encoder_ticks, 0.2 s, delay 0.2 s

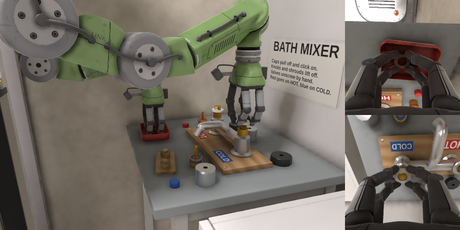R joints -20 4 51 55 123 144 52, 522 -40 110, -1 0 -100, 0 100 0, 13, tips 19 -13 145, 18 15 146, -18 12 146, -18 -11 146. L joints -3 -49 60 90 44 -126 -43, 326 187 23, 0 0 -100, 0 100 0, 10, tips 19 12 146, 18 -14 146, -18 -14 145, -18 13 146. Torso joints 736. Base. Camera 178 -641 341, 24 92 -30, 97 -25 -2
1826,2093,2632,2679,3447,3688,2644,13,19,-13,145,18,15,146,-18,12,146,-18,-11,146,2016,1486,2731,3073,2550,617,1561,10,19,12,146,18,-14,146,-18,-14,145,-18,13,146,736,0,0,2048

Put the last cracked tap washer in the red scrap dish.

1826,2100,2595,2694,3474,3653,2670,0,17,-2,140,21,-3,138,-15,3,142,-15,0,141,2017,1486,2730,3075,2549,618,1560,0,18,3,142,20,1,140,-16,0,140,-16,-4,139,736,0,0,2048
